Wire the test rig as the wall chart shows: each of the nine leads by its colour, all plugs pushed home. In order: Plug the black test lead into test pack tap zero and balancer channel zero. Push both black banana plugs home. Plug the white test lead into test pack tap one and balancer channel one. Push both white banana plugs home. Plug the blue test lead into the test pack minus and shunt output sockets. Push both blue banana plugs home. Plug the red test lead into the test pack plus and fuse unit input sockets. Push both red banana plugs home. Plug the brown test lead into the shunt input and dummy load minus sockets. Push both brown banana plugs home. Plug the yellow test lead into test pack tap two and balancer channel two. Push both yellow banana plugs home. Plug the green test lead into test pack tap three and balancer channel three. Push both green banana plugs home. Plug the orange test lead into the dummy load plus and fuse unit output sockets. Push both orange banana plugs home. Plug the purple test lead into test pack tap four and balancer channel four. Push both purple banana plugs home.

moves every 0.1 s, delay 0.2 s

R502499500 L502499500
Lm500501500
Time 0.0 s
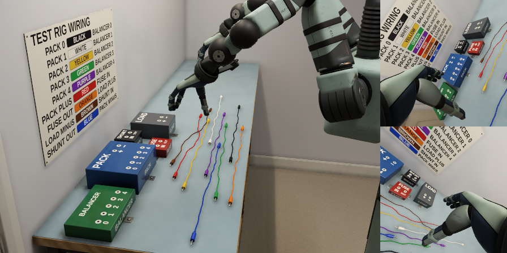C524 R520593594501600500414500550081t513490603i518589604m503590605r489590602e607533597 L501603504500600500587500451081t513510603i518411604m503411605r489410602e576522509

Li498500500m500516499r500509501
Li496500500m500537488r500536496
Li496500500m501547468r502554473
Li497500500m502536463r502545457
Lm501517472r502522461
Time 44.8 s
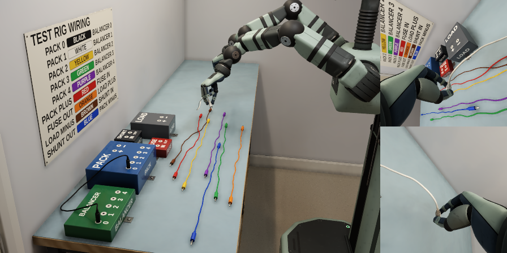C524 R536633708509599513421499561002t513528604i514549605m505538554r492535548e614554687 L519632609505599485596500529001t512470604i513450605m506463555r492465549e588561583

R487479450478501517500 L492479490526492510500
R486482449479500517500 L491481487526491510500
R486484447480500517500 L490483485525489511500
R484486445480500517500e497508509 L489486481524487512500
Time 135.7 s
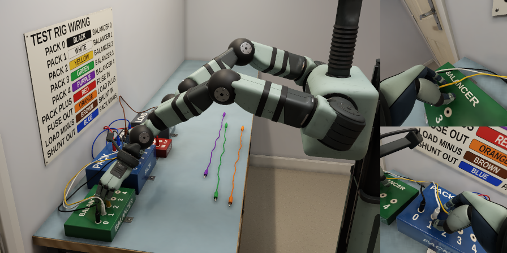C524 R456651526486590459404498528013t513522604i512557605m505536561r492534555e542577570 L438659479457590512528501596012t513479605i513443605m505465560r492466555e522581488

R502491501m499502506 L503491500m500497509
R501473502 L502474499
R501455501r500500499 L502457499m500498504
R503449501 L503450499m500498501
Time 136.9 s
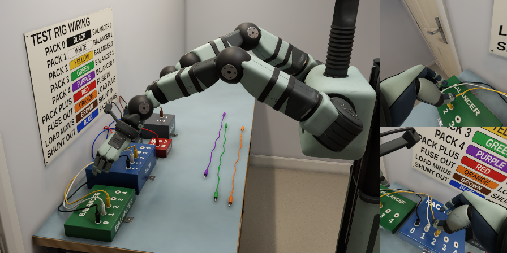C524 R456629526488590458404500527012t513522604i512556605m505536564r492534556e548564571 L439637479458590512528500596013t513479605i513443605m505462565r491467556e528566486

R502498501 L503498500
hold
hold
hold
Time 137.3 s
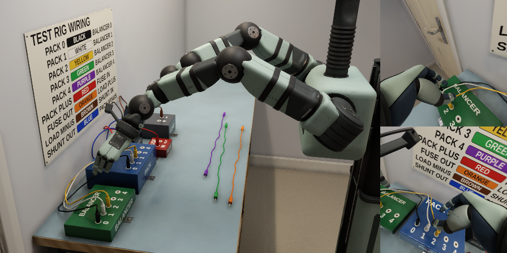C524 R457628527488590458404500527012t513522604i512556605m505536563r492534556e548563571 L439637479458590512528500596013t513479605i513443605m505463563r491467556e528565486

R511503515506500499500 L510502502495506497500
R520507530512499497500 L518504503489512493500
R527509542516498496500 L525505505484516491500e510490514
R530511547518498496500 L528505506483518490500
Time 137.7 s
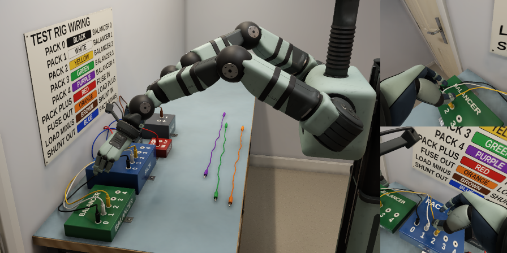C524 R458629528488591460404500527012t513522604i512556605m505536563r492534556e549562572 L440637479459591511530502595013t513479605i513443605m505463563r491467556e529564486

R531512549519499496500 L529507507482519489500
R531513550519499496500e511487508 L530508506482520488500
R531514549519498495500e510489507 L529509505482520488500
R531514549520498495500e509490504 L529509505482520488500
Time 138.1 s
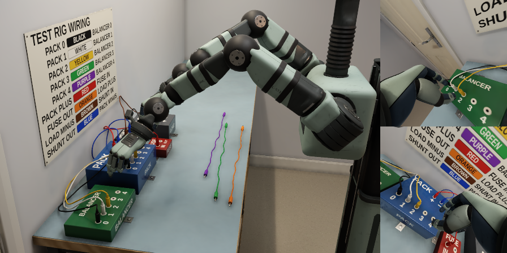C524 R471634550495599487403498525012t513522604i512556605m505536563r492534556e556552576 L453640481476597495557518580013t513479605i513443605m505463563r491467556e535558493

R531513549520499496500 L529509506482519488500
R532514549520499496500 L530509506482519489500e506498509
R531515548519498495500 L530510506482520489500e501499500
R531516548519498495500 L530510505482520489500e499500498
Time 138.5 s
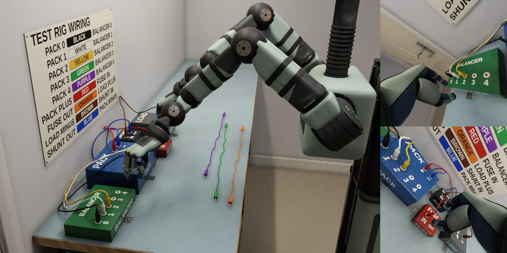C524 R483640572501599515402497522012t513522604i512556605m505536563r492534556e560548577 L465644483489596475580524554013t513479605i513443605m505463563r491467556e540555499

R531516548519498496500 L530511505482519488500e498502500
R531516548520499496500 L530511505482519488500e498503501
R529516546519499496500 L529511505483518489500e498505503
R528516543518499496500 L527511505484517490500e496506502
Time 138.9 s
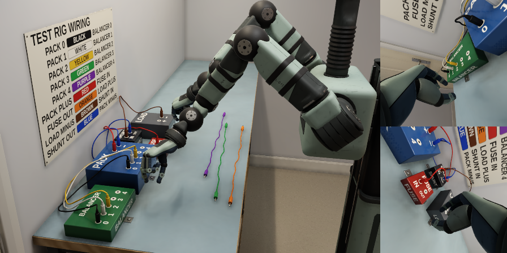C524 R496646593506591541402498518012t513522604i512556606m505536563r492534556e560548576 L477648484494588453595519523013t513479605i513443605m505463563r491467556e540555498

R525515539515499496500 L524511504486516491500e493508501
R521513533513499497500 L521511503488514492500e493509501
R518514528511499498500 L518511503490511493500e495510505
R515514521509499498500 L515511502492508495500
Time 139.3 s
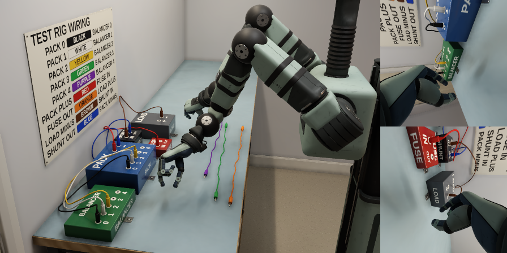C524 R506652609509580560401499516012t513522604i512556606m505536563r492534556e557551575 L487652486492578438600509499013t513479605i513443605m505463563r491467556e539557499

R509508513 L509507501495505497500
R504502504502500500500
hold
hold
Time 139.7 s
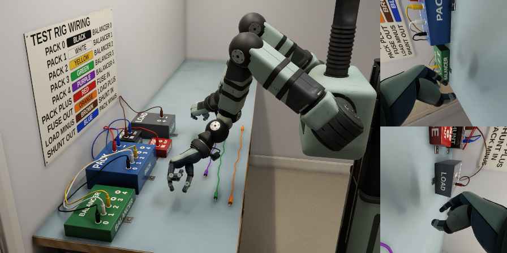C524 R511657619510571569401500514012t513522604i512556606m505536563r492534556e552557575 L492656486490571430599500486013t513479605i513443605m505463563r491467556e538560502

hold
hold
R500500499 L500500499
R499501499 L499500499
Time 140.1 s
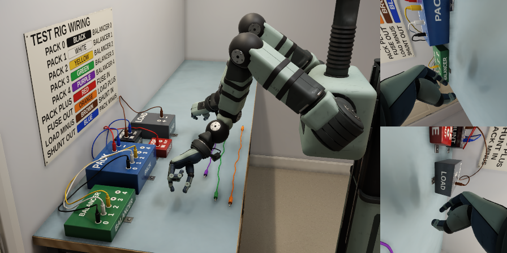C524 R512656619510571570401500515012t513522604i512556606m505536563r492534556e552557574 L492656486490570430599500485013t513479605i513443605m505463563r491467556e538560502

hold
hold
hold
B498498500
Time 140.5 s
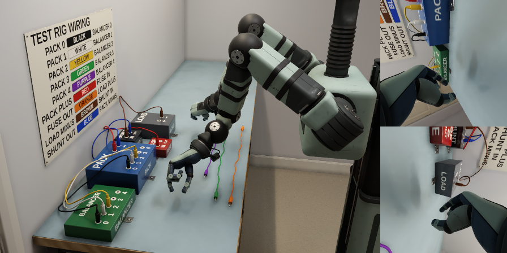C524 R511657619510571570401500515012t513522604i512556606m505536563r492534556e552557574 L492656486490570430599500485013t513479605i513443605m505463563r491467556e537560502

B491491500
B480480501
R504499502500500500500 L504498502500500501500 B469470501
L506496504 B462463501
B460460500
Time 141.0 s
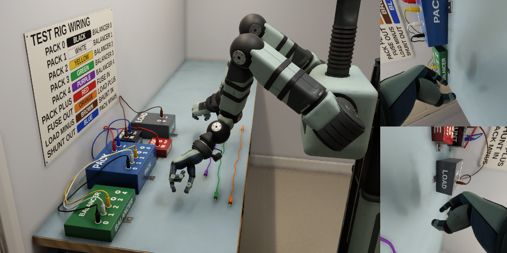C524 R514657621511571570401500515012t513522604i512556606m505536563r492534556e556557577 L495657488490571430599499486013t513479605i513443605m505463563r491467556e542560504

B463463500
B470470501
B480480501
R497499496
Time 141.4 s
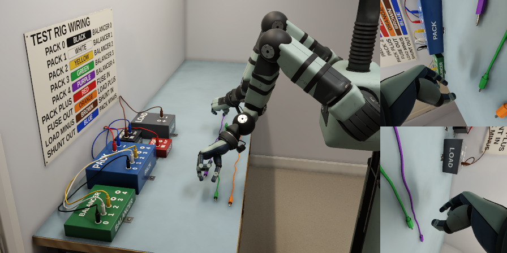C524 R535657634510571570401500515012t513522604i512556606m505536563r492534556e574557589 L516656502489570430599501486013t513479605i513443605m505463563r491467556e560560517

hold
hold
hold
hold
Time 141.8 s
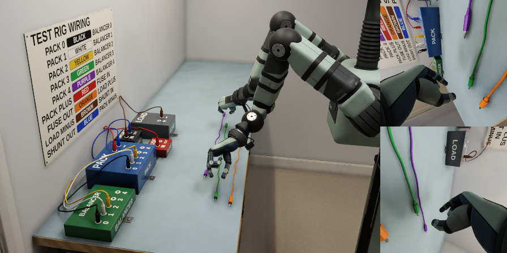C524 R539657637510571570401500514012t513522604i512556606m505536563r492534556e580558593 L520657505490571430599500486013t513479605i513443605m505463563r491467556e565561520

hold
hold
hold
hold
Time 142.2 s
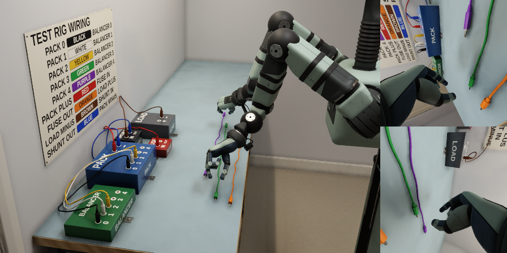C524 R539657638510571570401500514012t513522604i512556606m505536563r492534556e580557593 L521656505490571430599500486013t513479605i513443605m505463563r491467556e566560520

hold
R502501500i500499500 L501501500t500498500
R502511500t500502499i501497499 L502511500i500501500e491512499
R502522500t499502500i500499500 L502521500e483523497
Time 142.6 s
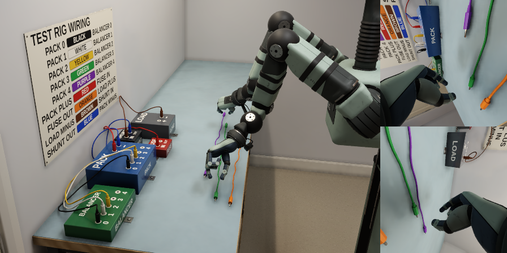C524 R539657637510571570401500514012t513522604i512556606m505536563r492534556e580557593 L520656505490571430599500486013t513479605i513443605m505463563r491467556e566560521

R502526500 L501527500i500501500e483527499
R502525500 L500526499
R502521500501501501500 L502521499
R503516500t500501500i500498500 L502516500t500497500i500502500
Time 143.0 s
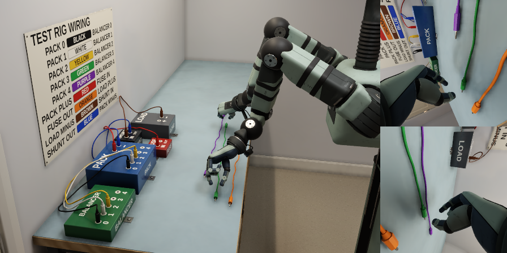C524 R540666638511571570401501514010t512523604i513555605m505536563r492534556e574566593 L520665505490571430599500486011t513477605i513444605m505463563r491467556e560570521

R502512499500500500500t500505500i500494500 L502513500t499494500i500505500
R501509500 L501509500t499494500i500505500
Rt500505500i500494500 L501504500t500494500i501506500
Rt501505500i501494500 Lt501493500i501506500
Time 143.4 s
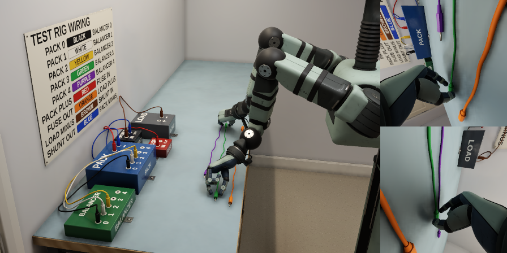C524 R540672638511571570401500515008t512525604i513554606m505536563r492534556e572571592 L521671505490571430599500486007t513475605i513446606m505463563r491467556e559575522

Rt501500500i501495500 Lt501493500i501507500
Rt501505498i501493497m500501499r500500499 Lt501495498i501505498
Rt501510496i502489495m500500497r500500497 L501503499t502491496i502510496m500500498r500500498
Rt502514495i503486494 Lt502486494i503515494m500500497
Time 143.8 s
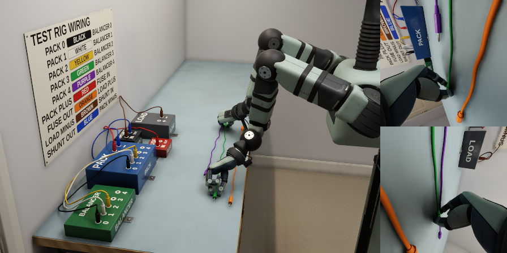C524 R540672638510570570401499515002t512528605i513550607m505536563r492534556e572572592 L521672505489570430599501486001t512470606i513449607m505463563r491467556e559575523

R502502499t501513496m500500497 Lt502485494r500500497
Rt501512496m500500497r500500498 Li503515494m500500497
R502501498499501500500i502485494r500500498 L502501499t502487495r500500498
R502493498499505500500t501511496m500500497r500500498e502494506 L502492500501496498500m500500497r500500498
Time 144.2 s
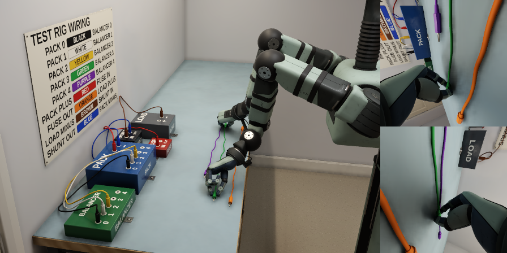C524 R540672638510570570401499515000t513530604i514549606m505537560r492534553e572572592 L520672505489570430599501486000t512468604i513449606m505463560r491466553e559576523

R501481498499511499500e506486511 L501481501501490499500
R499466497497517500500t501510497i502488496m500500497r500500498e512475510 L500467503503484500500t501489496i501513495m500500497r500500498
R499457494494522502500t500506498i501492497r500500498e517469506 L501458506506480500500t501493498i500509497r500499498
R499453489490524505500t500505499i501494498m500500498r500501498 L501453509511478501500t501494498i500507498m500500498e515464487
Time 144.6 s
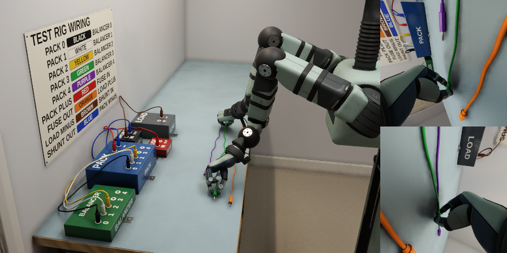C524 R540668637518571568403500525001t513529604i513548605m505537556r492534551e574566595 L520667505496571430600500495000t512469604i514450605m505463557r491466551e560570521

R498453485487524508500m500501499 L501453512515478502500t501493498e519463487
R496456481484522511500r500501500 L499456513519480504500r500499499e517466480
R494459477482520513500r500501500 L497459512521482506500
R490462471481517516500 L493463509523485508500
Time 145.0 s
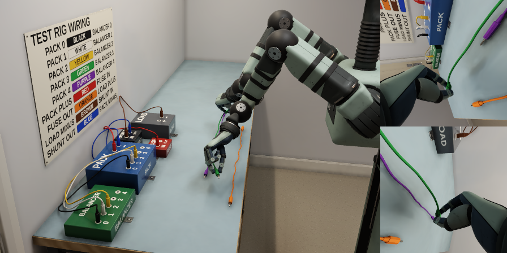C524 R539651633530580551415499552002t512528604i513548605m505537554r492534549e581555597 L521651509513580442598500522001t512470605i513450606m505463555r491465549e566558517

R486465466481514518500 L490466505524488510500
R483469461481510520500 L487469502525490512500
R481472457481507521500 L485471501526492514500
R479475455482503522500 L482474498526492515500
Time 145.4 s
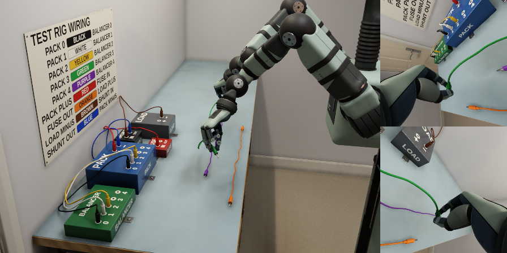C524 R534635619517597517432499574002t512528605i513548605m505538554r492535549e594543603 L517635515511597478590500545001t512470605i513450606m505463555r491465549e572545498

R477477454482501522500 L480477496525492515500
R474480452482500522500 L478481494524491515500
R472483451482500522500 L477483492522489516500
R470485450483500521500 L474485489521488517500
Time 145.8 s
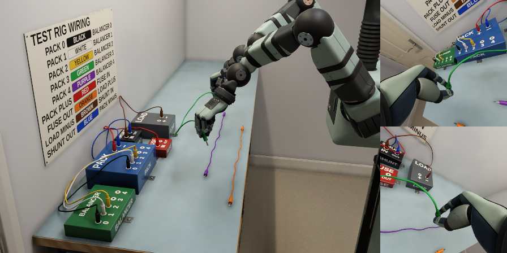C524 R523625599486599491436498577002t512528605i513548605m505538554r492535549e598540606 L509625515490598515584500555001t512470605i513450606m505463555r491465549e575543479

R468487450484499521500t501508498m500500501 L473487486520487517500
R466489450485498519500 L471489482518486516500
R466491452486496516500t501509497i501492497m500499500 L470491480515486515500
R467492458489495513500t501510497i501491497m500500499r500501499 L470493478511488513500
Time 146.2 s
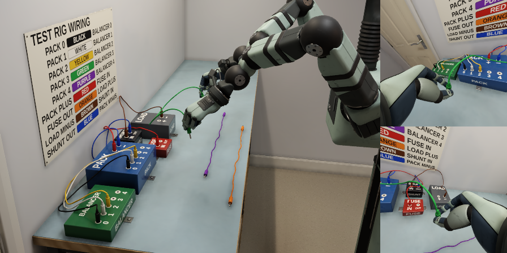C524 R509619577459585468436498577002t512528605i513548605m505538555r492535549e594543602 L497618511463585538572500569001t512470605i513450606m505463555r491465549e574547469

R469494464492495509500t502511496i502489496m500500498 L471495476507490510500
R472496470496496505500t501512496i502488496 L473496476504493506500
R476498475498497503500t501510496i502489496r500500499 L477497477502496503500
R486498485t501506498i501493498 L486498485500498501500
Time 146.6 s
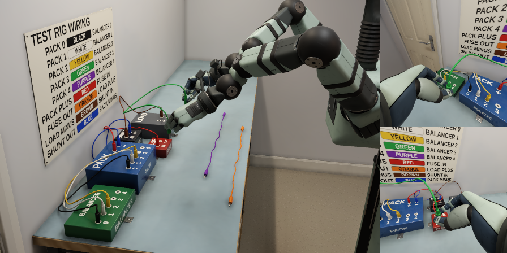C524 R495616560449572454432498573001t513529604i513549605m505538554r492536548e586550595 L483616501444571542560500580001t512470605i513450606m505463555r491465549e571552464

R496499495500499501500t501505498i501494498
Rm500500501r500500501
hold
hold
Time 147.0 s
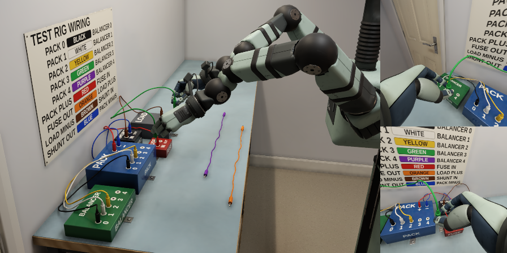C524 R489615553449571452430498572002t513529604i513549605m505538553r492536547e584552592 L477616496442570541558500581001t512470605i513450606m505463555r491465549e571553463

R501499501
R501499501
R501499503 L502499501
R502499503 L502499502
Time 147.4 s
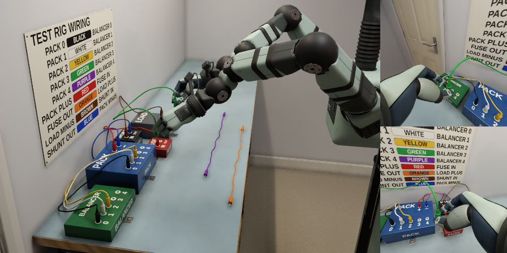C524 R489615554448571452430498572002t513528604i513548605m505538554r492536548e584552592 L478615496442570541558501581001t512470605i513450606m505463555r491465549e571553463

hold
hold
hold
hold
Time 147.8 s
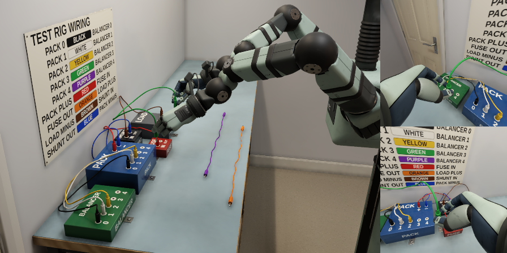C524 R489615555449571452430498572002t513528604i513548605m505538554r492536548e584552593 L478615497442570541558501581001t512470605i513450606m505463555r491465549e570553464

hold
B503503500
B512511499
B523523499
B533532499
